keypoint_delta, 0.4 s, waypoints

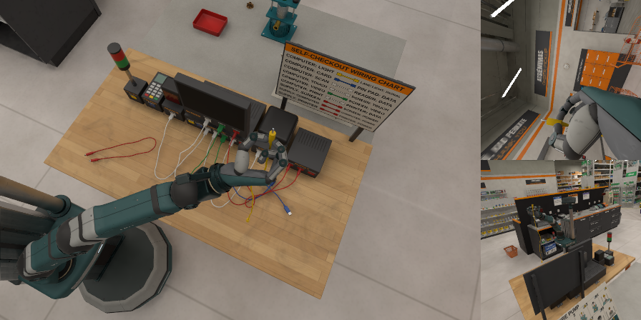R 65 512 236, 45 -58 69, 84 0 -55, 1, tips 18 33 107, 21 54 110, 7 45 63. Base. Camera 2088, 0 94 35, 100 0 0

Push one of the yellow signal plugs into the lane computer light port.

R500500500504500498496500503t502509495i500488492m500500499
